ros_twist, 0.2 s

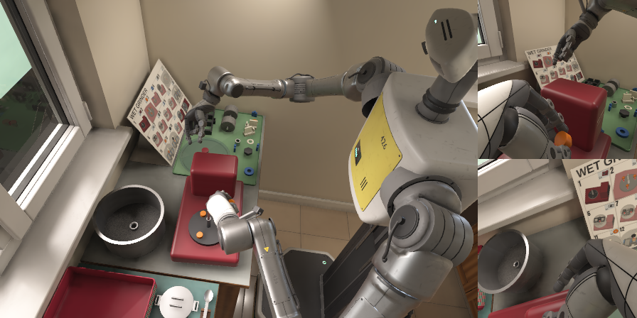R 618 -216 282, -15 81 -57, 79 -24 -56, 16, tips 15 28 134, 16 74 135, 7 47 80, -11 43 71. L 457 -1 234, -25 -55 -80, -80 58 -15, 13, tips 16 -36 134, 26 -67 136, 7 -64 135, -11 -61 132. Base. Camera 433 550 1101, 2 -65 -76, -99 -12 8

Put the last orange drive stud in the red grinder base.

right_twist: {linear: {x: 0.013, y: -0.079, z: -0.009}, angular: {x: -0.40, y: -0.71, z: 0.34}}
right_gripper: {position: 0.016}
right_thumb: {thumb_x: 0.000, thumb_y: 0.000, thumb_z: 0.000}
right_index: {index_x: 0.000, index_y: 0.000, index_z: 0.000}
right_middle: {middle_x: 0.000, middle_y: 0.000, middle_z: 0.000}
right_ring: {ring_x: 0.000, ring_y: 0.000, ring_z: 0.000}
left_twist: {linear: {x: -0.077, y: 0.013, z: -0.106}, angular: {x: 0.58, y: -0.59, z: -0.58}}
left_gripper: {position: 0.000}
left_thumb: {thumb_x: 0.000, thumb_y: 0.000, thumb_z: 0.000}
left_index: {index_x: 0.000, index_y: 0.000, index_z: 0.000}
left_middle: {middle_x: 0.000, middle_y: 0.000, middle_z: 0.000}
left_ring: {ring_x: 0.000, ring_y: 0.000, ring_z: 0.000}
cmd_vel: {linear: {x: 0.000, y: 0.000}, angular: {z: 0.00}}
